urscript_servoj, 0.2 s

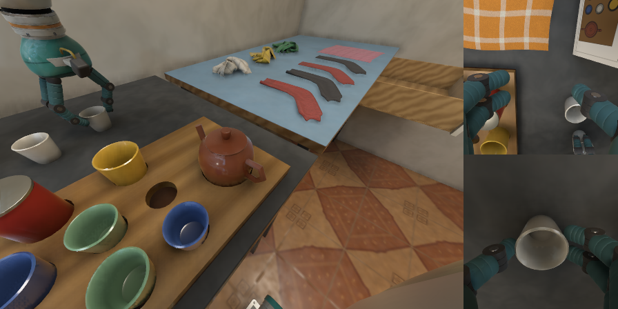R joints 83 20 -63 44 71 -79 -67, 622 -65 845, 12 4 -99, -27 96 1, 45, tips 0 -31 146, 12 31 146, -12 31 146. L joints 82 51 -60 92 -94 97 58, 498 164 965, 0 0 -100, 100 2 0, 61, tips 0 40 146, 12 -38 146, -12 -39 147. Torso joints 479. Base. Head -46 46. Camera 164 -58 1035, 49 -50 -72, -72 -70 0
servoj([1.4477, 0.3558, -1.1006, 0.7745, 1.2461, -1.3706, -1.1655]) # right
rq_move(164) # right
set_thumb([0.000, -0.031, 0.146]) # right
set_index([0.012, 0.031, 0.146]) # right
set_middle([-0.012, 0.031, 0.146]) # right
servoj([1.4307, 0.8916, -1.0433, 1.6138, -1.6447, 1.6871, 1.0187]) # left
rq_move(131) # left
set_thumb([0.000, 0.040, 0.146]) # left
set_index([0.012, -0.038, 0.146]) # left
set_middle([-0.012, -0.039, 0.147]) # left
set_torso([0.479])
set_base([0.000, 0.000, 0.0000])
set_head([-0.7993, 0.7978])

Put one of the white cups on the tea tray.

rq_move(198) # right
set_thumb([0.000, -0.031, 0.145]) # right
set_index([0.012, 0.027, 0.146]) # right
set_middle([-0.012, 0.032, 0.146]) # right
rq_move(130) # left
set_index([0.012, -0.039, 0.146]) # left
